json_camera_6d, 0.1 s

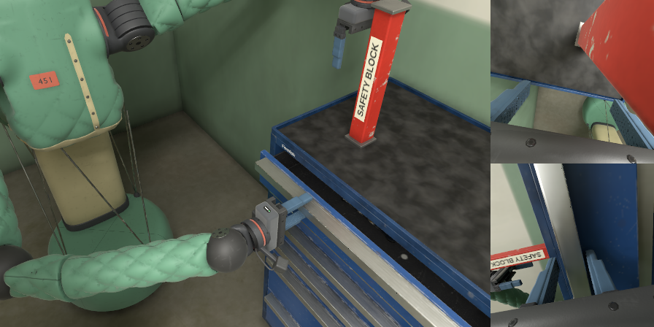R 132 94 891, 82 -38 43, 1 75 66, 38. L 259 -253 942, 0 75 66, -82 38 -43, 110. Camera 848, 0 -75 -66
{"right": {"position": [0.132, 0.094, 0.891], "rotation": [0.572, 0.537, -0.620, 0.006, 0.753, 0.658], "gripper": 0.038}, "left": {"position": [0.259, -0.253, 0.942], "rotation": [0.573, 0.537, -0.619, -0.820, 0.378, -0.430], "gripper": 0.110}}

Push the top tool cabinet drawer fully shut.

{"right": {"position": [0.133, 0.096, 0.891], "rotation": [0.573, 0.538, -0.618, 0.003, 0.753, 0.658], "gripper": 0.038}, "left": {"position": [0.260, -0.252, 0.942], "rotation": [0.574, 0.538, -0.618, -0.819, 0.378, -0.431], "gripper": 0.110}}
